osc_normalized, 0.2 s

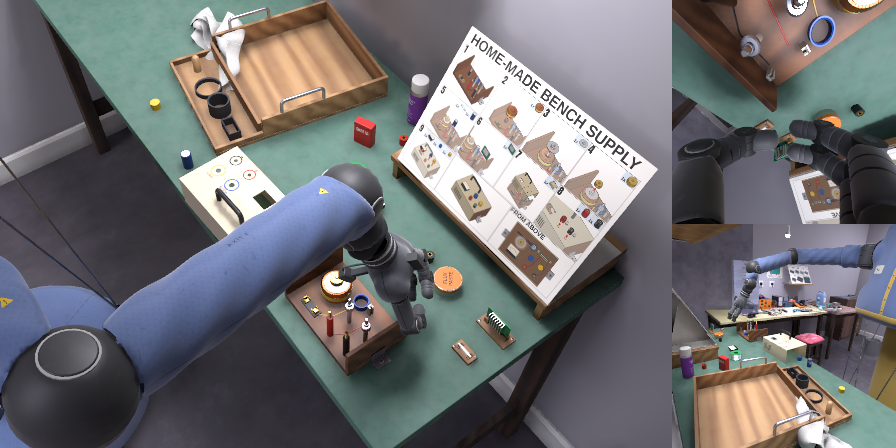R 882 -424 96, 43 -7 -90, 28 96 5, 10, tips 0 -18 158, 15 15 159, -15 15 159. Base. Camera 608 -994 1159, 13 58 -80, 98 -22 0

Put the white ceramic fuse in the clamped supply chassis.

[0.059, -0.048, -0.026, 0.107, 0.036, -0.201, 0.85, 0.000, 0.000, 0.000, 0.000, 0.000, 0.000, 0.000, 0.000, 0.000, 0.000, 0.000, 0.000]
